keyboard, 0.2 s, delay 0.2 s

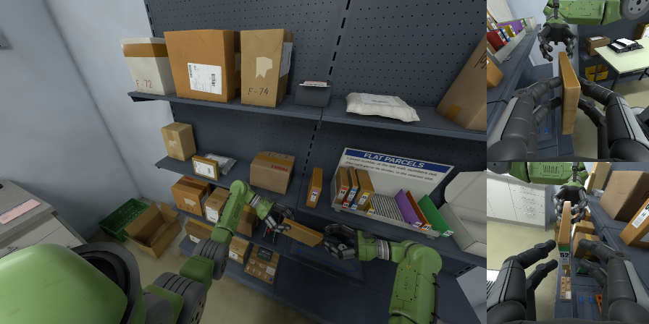R 331 610 359, -84 32 43, 38 -22 90, 34, tips 18 -25 146, 18 25 146, -18 25 146, -18 -25 146. L 188 610 421, 81 35 -48, -55 15 -82, 18, tips 18 17 147, 18 -17 147, -18 -17 146, -18 17 146. Base. Head 23 34. Camera 1651, 0 56 83, 100 0 0

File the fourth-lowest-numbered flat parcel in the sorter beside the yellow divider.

R> a13 f5 w7 z2 L> x15
